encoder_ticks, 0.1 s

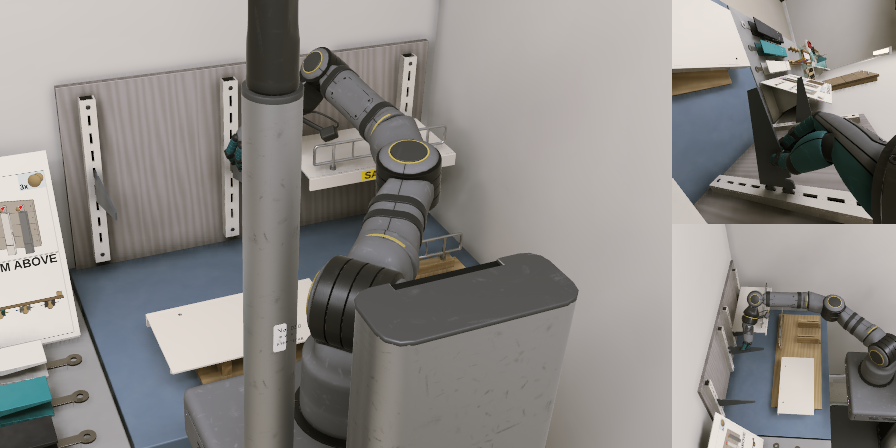R joints 48 81 89 52 -41 76 -104, 620 -58 987, 40 8 -91, -12 99 4, 0, tips 14 35 104, 17 46 105, 3 45 105. Torso joints 570. Base. Camera -758 430 1775, 77 -37 -53, -41 -91 4
2593,2974,3062,2641,1580,2913,865,0,14,35,104,17,46,105,3,45,105,570,0,0,2048

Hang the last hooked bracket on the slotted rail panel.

2589,2974,3062,2634,1580,2915,863,0,15,45,101,17,39,103,3,42,104,570,0,0,2048
